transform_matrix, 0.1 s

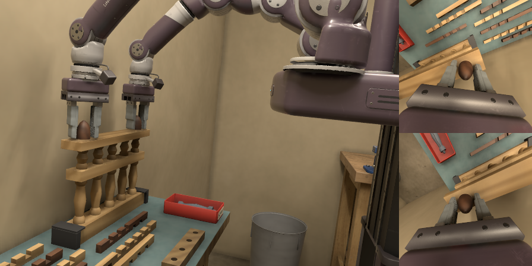R 564 -142 259, 0 1 -100, 27 96 1, 41. L 566 121 260, 0 0 -100, 58 82 0, 41. Base. Camera 97 793 382, 27 -95 -13, -96 -28 9
right matrix: -0.962 0.272 0.002 0.564 0.272 0.962 0.008 -0.142 0.000 0.009 -1.000 0.259; gripper: 0.041
left matrix: -0.817 0.577 -0.001 0.566 0.577 0.817 0.000 0.121 0.001 -0.001 -1.000 0.260; gripper: 0.041
base: 0.000 0.000 0.000

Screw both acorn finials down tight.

right matrix: -0.967 -0.255 0.001 0.564 -0.255 0.967 0.005 -0.143 -0.002 0.005 -1.000 0.259
left matrix: -0.997 0.082 -0.002 0.566 0.082 0.997 -0.001 0.121 0.002 -0.001 -1.000 0.260
